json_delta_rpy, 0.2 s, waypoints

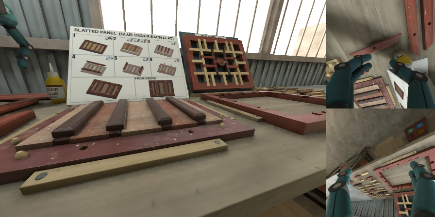R 370 -371 202, 29 -17 -94, 2 99 -17, 126, tips 0 -75 146, 12 74 147, -12 74 147. L 375 488 129, -2 -1 -100, 99 14 -2, 40, tips 0 29 146, 12 -28 147, -12 -28 147. Base. Head 14 17. Camera 181 23 95, 93 23 -30, 25 -97 0

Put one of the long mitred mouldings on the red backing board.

{"right": {"position": {"x": 0.2, "y": 0.1, "z": 0.1}, "index": {"index_x": 0.0, "index_y": -0.1, "index_z": 0.0}, "middle": {"middle_x": 0.0, "middle_y": -0.1, "middle_z": 0.0}}, "left": {"position": {"x": 30.9, "y": 57.4, "z": 1.0}, "rotation": {"roll": 0.5, "pitch": 0.1, "yaw": 9.0}, "thumb": {"thumb_x": 0.0, "thumb_y": 0.1, "thumb_z": 0.0}, "index": {"index_x": 0.0, "index_y": -0.1, "index_z": -0.1}, "middle": {"middle_x": 0.0, "middle_y": -0.1, "middle_z": -0.1}}}
